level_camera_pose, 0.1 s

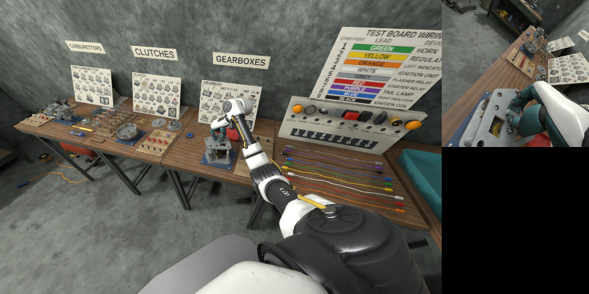R -13 530 568, 0 100 0, -96 0 28, 5, tips 15 37 124, 24 57 126, 7 57 125, -10 40 59, -21 39 54. Base. Head -29 46. Camera 688, 0 72 69, 100 0 0
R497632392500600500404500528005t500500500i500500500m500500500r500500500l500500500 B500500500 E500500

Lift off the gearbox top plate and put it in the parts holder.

R500629392499600500406500534000t506542474i494475487m498478487r500501499l500500499
